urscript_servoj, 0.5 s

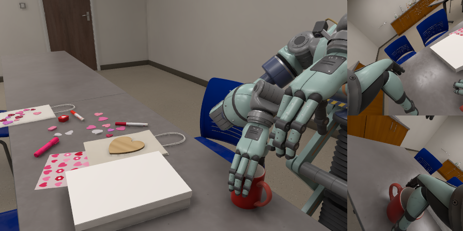R joints 43 24 -50 126 30 -97 40, 465 -34 70, 2 0 -100, 90 43 2, 96, tips 15 -16 121, 21 108 123, 4 109 124, -12 108 121. L joints 110 41 -88 112 -106 86 -108, 544 127 277, 0 0 -100, -100 0 0, 96, tips 15 12 123, 21 -106 124, 4 -106 125, -13 -107 122. Torso joints 278. Camera 930 378 480, -47 -80 -37, -86 51 -1
servoj([0.7460, 0.4239, -0.8730, 2.2058, 0.5198, -1.6952, 0.7026]) # right
rq_move(0) # right
set_thumb([0.015, -0.016, 0.121]) # right
set_index([0.021, 0.108, 0.123]) # right
set_middle([0.004, 0.109, 0.124]) # right
set_ring([-0.012, 0.108, 0.121]) # right
servoj([1.9160, 0.7111, -1.5382, 1.9552, -1.8568, 1.5027, -1.8901]) # left
rq_move(0) # left
set_thumb([0.015, 0.012, 0.123]) # left
set_index([0.021, -0.106, 0.124]) # left
set_middle([0.004, -0.106, 0.125]) # left
set_ring([-0.013, -0.107, 0.122]) # left
set_torso([0.278])

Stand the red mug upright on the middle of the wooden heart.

rq_move(49) # right
set_thumb([0.015, -0.003, 0.124]) # right
set_index([0.021, 0.088, 0.126]) # right
set_middle([0.004, 0.088, 0.125]) # right
set_ring([-0.012, 0.087, 0.122]) # right
